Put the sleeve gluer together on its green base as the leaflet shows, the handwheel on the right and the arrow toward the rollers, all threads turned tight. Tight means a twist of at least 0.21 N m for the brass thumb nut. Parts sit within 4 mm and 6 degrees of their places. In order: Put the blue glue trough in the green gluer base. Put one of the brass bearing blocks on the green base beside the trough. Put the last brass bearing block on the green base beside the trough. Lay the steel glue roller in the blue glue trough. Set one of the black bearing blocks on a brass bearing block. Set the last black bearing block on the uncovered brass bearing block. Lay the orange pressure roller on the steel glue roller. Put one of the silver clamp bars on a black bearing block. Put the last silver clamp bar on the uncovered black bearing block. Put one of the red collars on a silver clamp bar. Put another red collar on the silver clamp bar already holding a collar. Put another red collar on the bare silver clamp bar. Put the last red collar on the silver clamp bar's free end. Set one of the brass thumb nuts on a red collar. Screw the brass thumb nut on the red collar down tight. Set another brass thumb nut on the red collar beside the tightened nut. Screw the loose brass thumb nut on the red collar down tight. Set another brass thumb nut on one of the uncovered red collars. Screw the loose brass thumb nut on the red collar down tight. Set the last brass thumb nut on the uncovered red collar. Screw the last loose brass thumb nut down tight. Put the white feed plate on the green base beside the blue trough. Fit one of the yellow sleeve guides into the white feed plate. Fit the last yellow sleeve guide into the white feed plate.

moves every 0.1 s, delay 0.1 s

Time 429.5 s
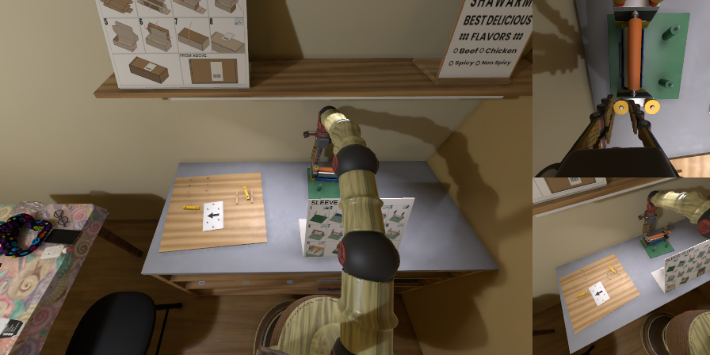C553 R571701435500600499485499401027e560598334

R498498497500556501500
R499498498500545501500
R499498498500524501500
hold
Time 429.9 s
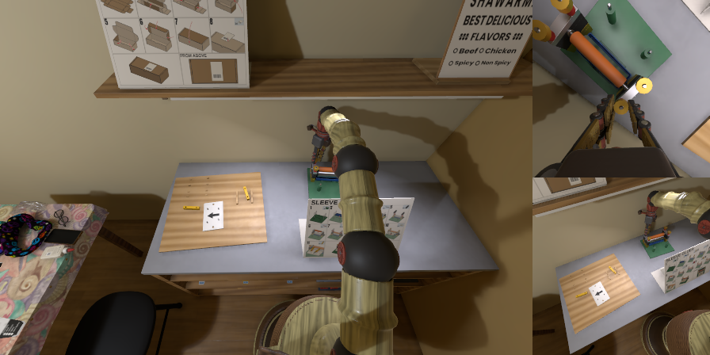C553 R570701435500600499423500437027e560598335

hold
R499498498500500501510
hold
hold
hold
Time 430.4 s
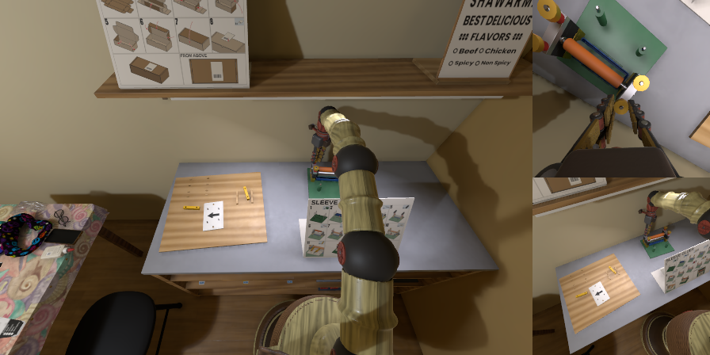C553 R570701436500600499419500442027e560598335

hold
hold
R501498498501496500500
R501498498501478500500
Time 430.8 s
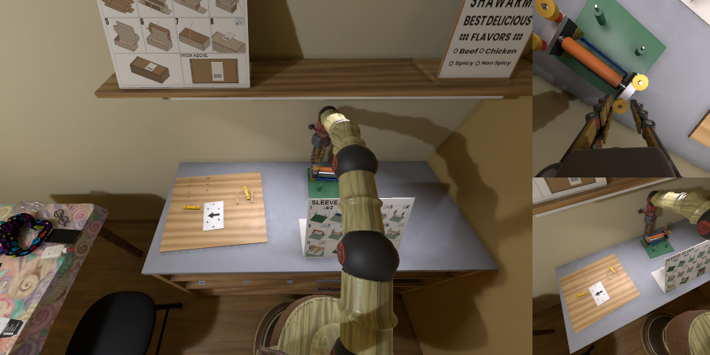C553 R570701436500600499419499442037e561599335

R500498498500458500500
R501498498500447500500
R501498498500445500500
R501498498500445500500
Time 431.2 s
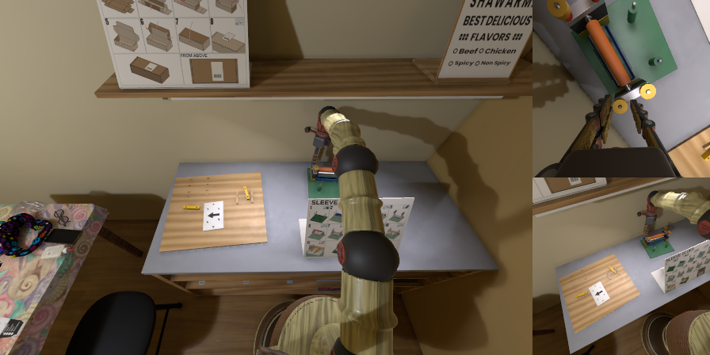C553 R570701436500600499455499411037e561598335

R500498498500444500500
R500498498501444500500
R501498498501444500500
R501498498500444500500
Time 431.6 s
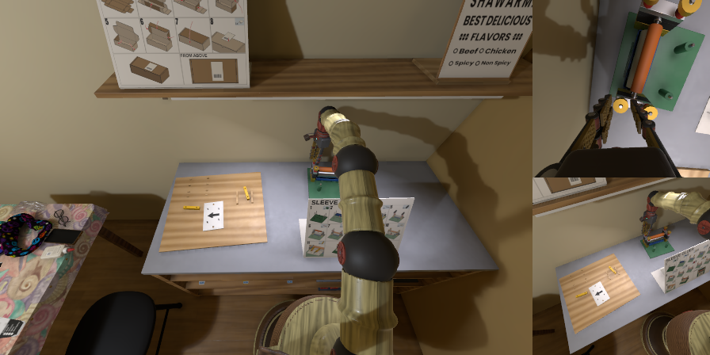C553 R570701436499600499531500405037e561598335

R501498498500444500500
R501498499500445500500
R501498498501445500500
R501498498501444500500
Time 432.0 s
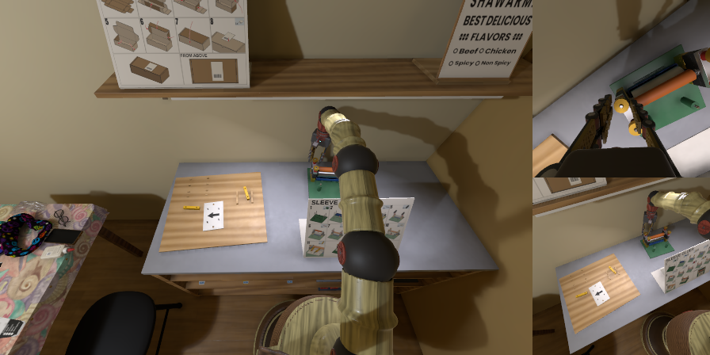C553 R570701436499600499589500455037e561598335

R500498498501444499500
R500498498500444499500
R500498498500448500500
R501498498500466500500
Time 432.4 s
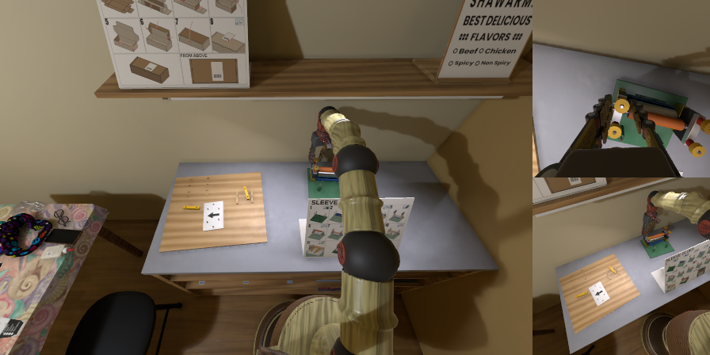C553 R570701436500600500595500532037e560598335

hold
hold
R500498498500500500463
hold
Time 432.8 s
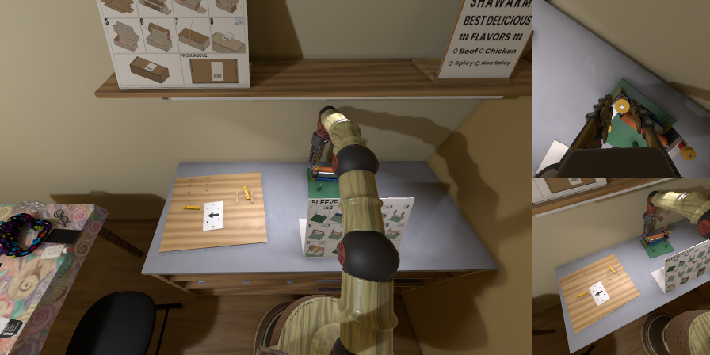C553 R570701436500600499581501558037e561598335

hold
hold
hold
R501498498
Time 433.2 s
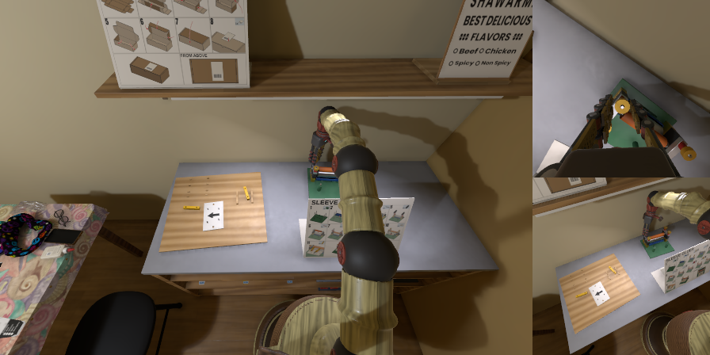C553 R570701436500600499581501558031e560598335

hold
hold
R500498497500503500500
R500498497500517500500
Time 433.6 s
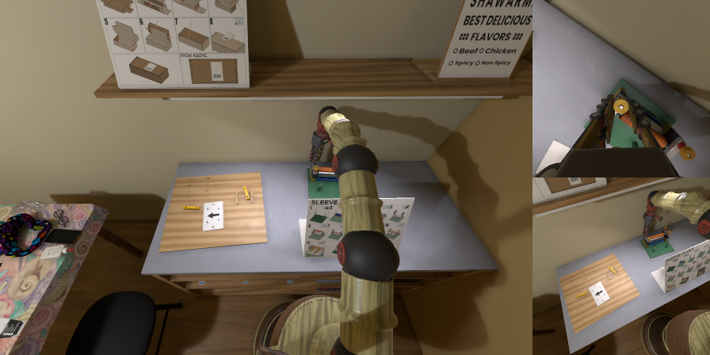C553 R570701436500600499581501558027e560598335

R500498497500532501500
R500498497500541501500
R500498497500543501500
R500498497500543501500
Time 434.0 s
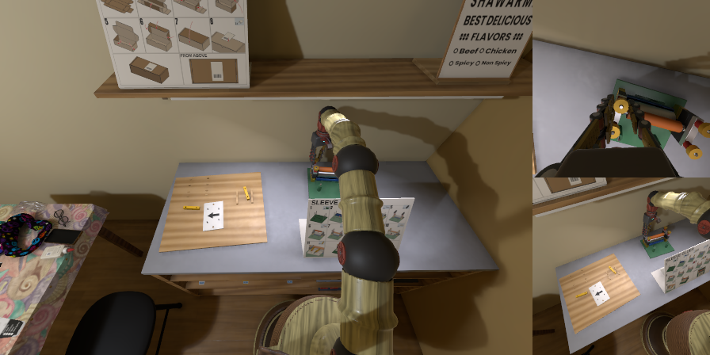C553 R570701436500600499598500518027e560598334

R500498497500542501500
R500498497500538501500
R500498497500534501500
R500498497500531501500
